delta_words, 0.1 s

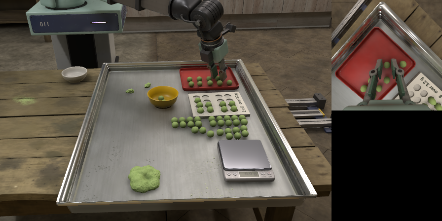R 165 464 955, 24 93 26, 74 0 -68, 22. Camera 494, -1 53 85, 100 2 0

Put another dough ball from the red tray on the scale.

R down 1 tipaway 0 close 7
